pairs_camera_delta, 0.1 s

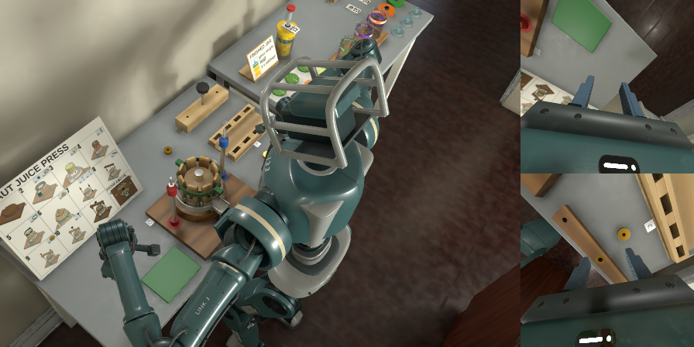R 65 -87 1646, -10 55 83, -50 -75 43, 63. L -351 251 1219, -12 55 82, -21 80 -57, 46. Base. Camera 1395, 11 -56 -82

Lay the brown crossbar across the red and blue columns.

R: position x=+31 y=+22 z=+30 rotation rx=+2.2 ry=-9.5 rz=-14.7 | L: position x=+0 y=+0 z=+0 rotation rx=+0.0 ry=+0.0 rz=+0.0 | base forward=+0 left=+0 turn_left=+0.0
